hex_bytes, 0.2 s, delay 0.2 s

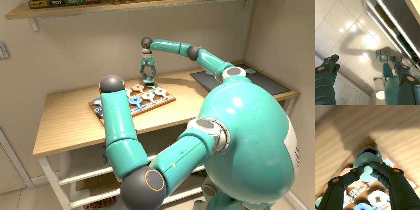R -85 628 1276, -2 100 2, 98 2 -20, 10, tips 0 -15 145, 12 11 146, -12 12 146. L -143 522 530, -1 100 0, 49 0 87, 126, tips 0 75 145, 12 -74 147, -12 -74 147. Base. Camera 1578, -2 56 83, 100 4 0

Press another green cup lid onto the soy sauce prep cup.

81981488D83584A801FFF800800800800800800800800800800800800800800800000800800800800800800800800800800800800
